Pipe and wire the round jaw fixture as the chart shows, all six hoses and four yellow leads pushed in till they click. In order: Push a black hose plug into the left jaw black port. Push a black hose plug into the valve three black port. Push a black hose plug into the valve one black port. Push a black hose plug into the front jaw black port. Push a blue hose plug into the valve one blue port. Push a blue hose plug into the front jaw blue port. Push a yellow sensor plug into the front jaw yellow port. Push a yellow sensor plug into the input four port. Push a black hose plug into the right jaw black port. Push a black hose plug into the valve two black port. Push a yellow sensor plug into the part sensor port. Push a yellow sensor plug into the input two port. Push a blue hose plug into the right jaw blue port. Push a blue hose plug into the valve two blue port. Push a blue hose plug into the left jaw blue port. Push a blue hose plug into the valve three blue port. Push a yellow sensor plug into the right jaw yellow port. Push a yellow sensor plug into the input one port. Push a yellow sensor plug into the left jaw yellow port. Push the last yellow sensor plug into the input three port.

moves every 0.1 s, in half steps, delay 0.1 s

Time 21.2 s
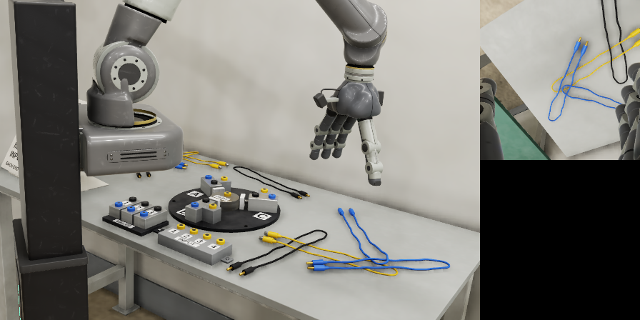C517 R562586540500600500460500592152t500408676i530590678m500590678r470590678e485454543

hold
Ri500503499r500503499
Ri500513494r500513494
Ri500520490r500520490
Ri500528483r500528483
Ri500522485r500522485
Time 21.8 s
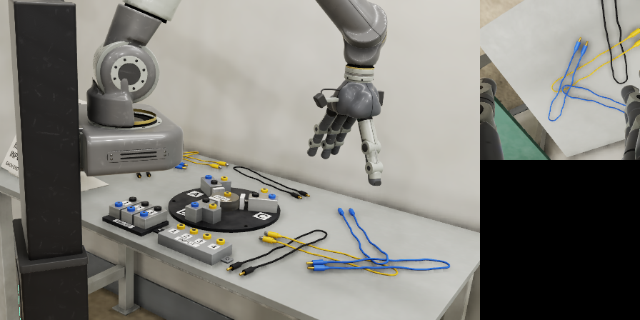C517 R562586540500600500460500592152t500408676i530610669m500590678r470610669e485454543

Ri500512491r500512491
Ri500506494r500506494
hold
Ri500503497r500503497
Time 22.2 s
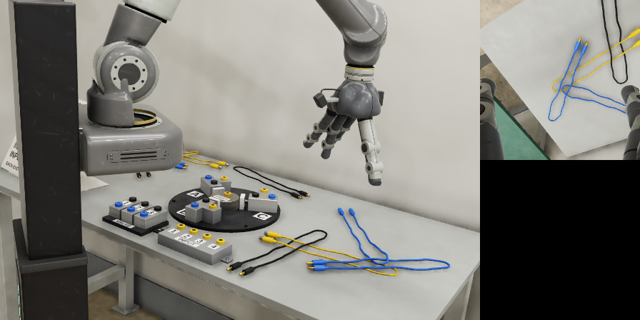C517 R562586540500600500460500592152t500407676i530621660m500590678r470621660e485454543

Ri500503497r500503497 B499500504
Ri500503497r500503497 B495500515
Ri500503497r500503497 B490500529
R496498501i500503497r500503497 B486499543
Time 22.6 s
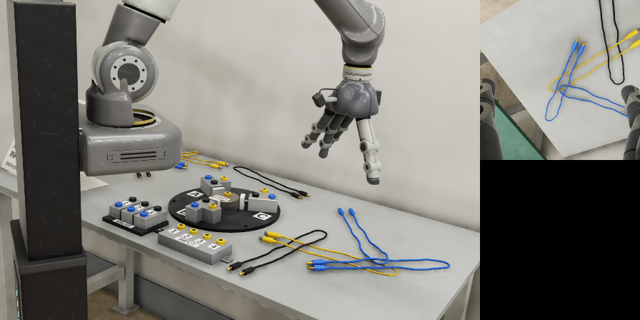C517 R559586545500600500456500590152t500407676i530619662m500590678r470619662e483454544

R497498503i500503497r500503497 B482499555
Ri500503497r500503497 B479499562
Ri500503497r500503497 B478499568
Ri500504497r500504497 B477498572
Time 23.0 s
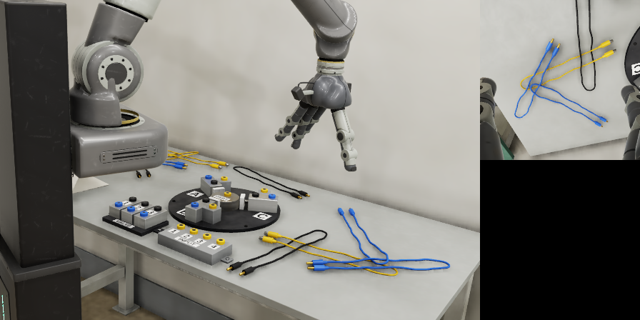C517 R546586565500600500440500580152t500407676i530617664m500590678r470617664e471454549

B476498572
R498500501 B477499567
Ri500505496r500505496 B480499560
Ri500505496r500505496 B483499553
